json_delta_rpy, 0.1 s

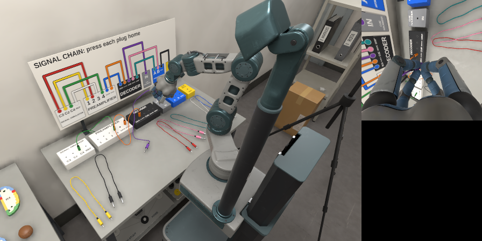R 523 -33 237, 44 3 -90, -67 68 -30, 7, tips 0 -17 155, 9 0 152, 0 9 152, -17 0 156. Base. Camera -173 575 965, 48 -54 -70, -71 -70 6

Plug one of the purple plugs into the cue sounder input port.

{"arm": {"position": {"x": 8.0, "y": -15.2, "z": -8.1}, "rotation": {"roll": 0.0, "pitch": -2.4, "yaw": -0.7}, "grip": 0.00}}
